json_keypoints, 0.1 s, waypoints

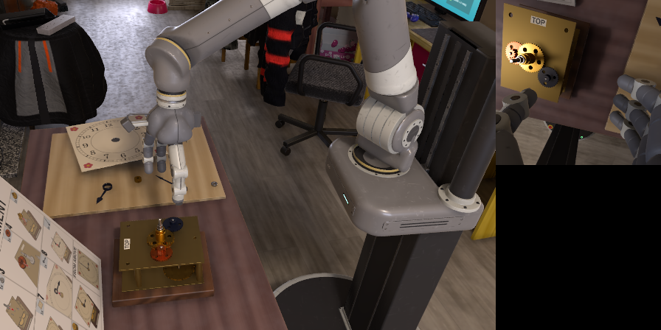R 555 4 992, 6 13 -99, 23 -97 -12, 111, tips 0 -72 176, 30 63 178, 0 62 178, -30 62 178. Base. Camera 568 834 1640, -18 -79 -59, -98 17 7
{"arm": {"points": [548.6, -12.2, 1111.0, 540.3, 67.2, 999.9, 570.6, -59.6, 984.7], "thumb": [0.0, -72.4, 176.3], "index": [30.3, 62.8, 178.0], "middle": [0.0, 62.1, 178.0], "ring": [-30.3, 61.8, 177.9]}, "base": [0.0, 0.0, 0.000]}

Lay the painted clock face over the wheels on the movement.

{"arm": {"points": [541.2, -94.2, 1096.9, 559.0, -22.7, 991.4, 558.9, -113.4, 970.9], "thumb": [0.0, -54.7, 175.8], "index": [30.3, 39.8, 178.0], "middle": [0.0, 39.2, 178.0], "ring": [-30.3, 39.0, 177.9]}, "base": [-0.1, 0.0, 0.000]}
